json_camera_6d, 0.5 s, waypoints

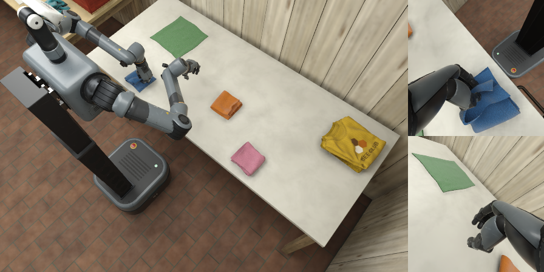R -79 -337 1644, 4 43 90, 45 -81 37, 31, tips 17 23 123, 26 71 125, 6 70 124, -15 71 121. L -363 -335 1731, -37 5 93, -64 -74 -22, 1, tips 18 -44 121, 25 -61 125, 6 -60 125, -13 -54 121. Base. Camera 2230, -4 -44 -90
{"right": {"position": [-0.079, -0.337, 1.644], "rotation": [-0.893, -0.390, 0.226, 0.449, -0.814, 0.369], "gripper": 0.031, "thumb": [0.017, 0.023, 0.123], "index": [0.026, 0.071, 0.125], "middle": [0.006, 0.070, 0.124], "ring": [-0.015, 0.071, 0.121]}, "left": {"position": [-0.363, -0.335, 1.731], "rotation": [-0.673, 0.675, -0.304, -0.640, -0.737, -0.218], "gripper": 0.001, "thumb": [0.018, -0.044, 0.121], "index": [0.025, -0.061, 0.125], "middle": [0.006, -0.060, 0.125], "ring": [-0.013, -0.054, 0.121]}, "base": [0.000, 0.000, 0.000]}

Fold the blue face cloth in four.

{"right": {"position": [-0.079, -0.337, 1.644], "rotation": [-0.893, -0.390, 0.226, 0.449, -0.813, 0.369], "gripper": 0.031, "thumb": [0.017, 0.022, 0.123], "index": [0.026, 0.071, 0.125], "middle": [0.006, 0.071, 0.125], "ring": [-0.015, 0.072, 0.121]}, "left": {"position": [-0.363, -0.335, 1.731], "rotation": [-0.672, 0.675, -0.304, -0.641, -0.736, -0.217], "gripper": 0.030, "thumb": [0.016, -0.021, 0.123], "index": [0.026, -0.071, 0.124], "middle": [0.006, -0.071, 0.125], "ring": [-0.014, -0.068, 0.121]}, "base": [0.000, 0.000, 0.000]}
